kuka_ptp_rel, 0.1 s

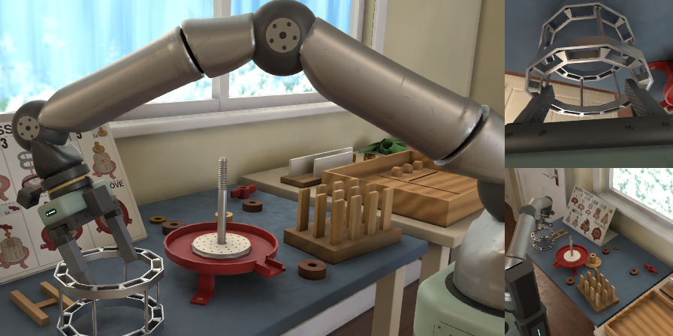R joints 52 56 4 62 4 89 14, 428 -419 111, -21 42 -88, -90 -44 0, 97. Torso joints 490. Base. Camera 787 207 434, -70 -67 -23, -70 71 3

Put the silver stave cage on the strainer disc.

PTP_REL {A1 0.10, A2 -1.01, A3 -0.09, A4 -0.05, A5 0.26, A6 0.94, A7 0.38}
GRIP(110.0)
